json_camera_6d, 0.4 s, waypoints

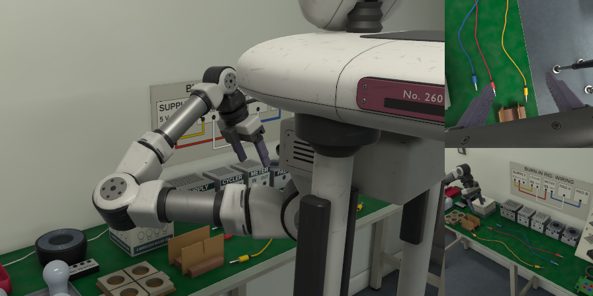R 78 27 1181, 37 81 45, 64 13 -76, 76. Base. Camera 637, 0 -96 -29
{"arm": {"position": [0.078, 0.027, 1.181], "rotation": [0.675, -0.570, 0.469, 0.639, 0.135, -0.757], "gripper": 0.076}, "base": [0.000, 0.000, 0.000]}

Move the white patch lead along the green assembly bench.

{"arm": {"position": [-0.026, 0.044, 1.198], "rotation": [0.638, -0.562, 0.526, 0.702, 0.145, -0.697], "gripper": 0.064}, "base": [0.000, 0.000, 0.000]}
